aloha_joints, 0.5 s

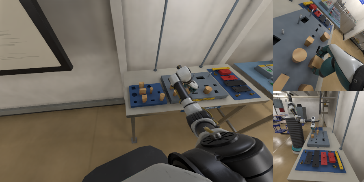R joints 21 36 70 -3 -96 91, 403 -605 60, 0 2 -100, -27 -96 -2, 39, tips 15 17 125, 24 71 125, 6 71 126, -10 43 56, -22 42 51. Torso joints 448. Base. Head -23 49. Camera 63 -36 672, 61 -25 -75, -39 -92 0
[0.367, 0.624, 1.220, -0.055, -1.678, 1.586, 0.41, 0.015, 0.017, 0.125, 0.024, 0.071, 0.125, 0.006, 0.071, 0.126, -0.010, 0.043, 0.056, -0.022, 0.042, 0.051, 0.448, 0.000, 0.000, 0.000, -0.398, 0.850]

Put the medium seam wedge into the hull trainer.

[0.365, 0.623, 1.221, -0.055, -1.677, 1.588, 0.60, 0.015, 0.010, 0.125, 0.024, 0.083, 0.125, 0.007, 0.083, 0.126, -0.010, 0.041, 0.064, -0.022, 0.039, 0.057, 0.448, 0.000, 0.000, 0.000, -0.395, 0.851]
